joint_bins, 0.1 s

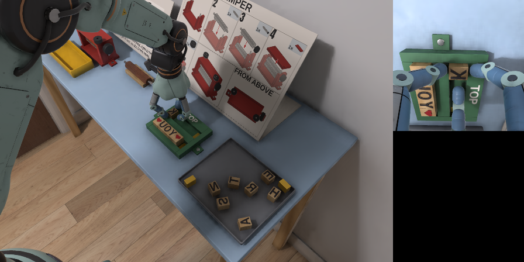R joints -16 32 94 -3 45 47, 492 155 34, 0 1 -100, 88 -48 0, 33, tips 0 -26 146, 22 14 146, -19 11 145. Torso joints 250. Base. Camera 158 -330 687, 40 47 -79, 74 -67 -3

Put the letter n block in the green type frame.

128 126 128 128 130 128 67 128 128 128 128 128 128 128 128 128 128 128 128 128
